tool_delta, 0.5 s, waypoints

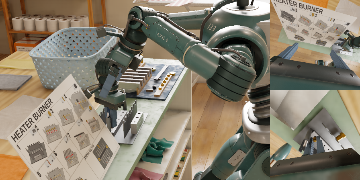R -123 737 1411, 0 100 -1, -71 1 70, 12. L -92 477 1140, -46 88 11, 25 1 97, 110. Base. Camera 792, -2 40 92, 100 5 0

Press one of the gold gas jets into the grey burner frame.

R500500504500499500488 L500500500
